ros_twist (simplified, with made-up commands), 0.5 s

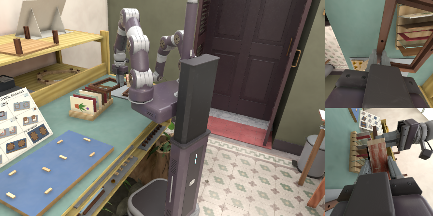R 413 -35 177, 16 99 1, 0 -1 100, 50. L 395 68 187, -1 0 -100, 98 19 -1, 15. Base. Camera -789 947 786, 60 -65 -46, -71 -70 6

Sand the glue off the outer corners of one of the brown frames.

right_twist: {linear: {x: -0.094, y: 0.068, z: 0.002}, angular: {x: 0.00, y: 0.00, z: 0.00}}
right_gripper: {position: 0.041}
left_twist: {linear: {x: -0.003, y: 0.002, z: 0.001}, angular: {x: 0.00, y: 0.00, z: 0.00}}
left_gripper: {position: 0.000}
cmd_vel: {linear: {x: 0.000, y: 0.000}, angular: {z: 0.000}}
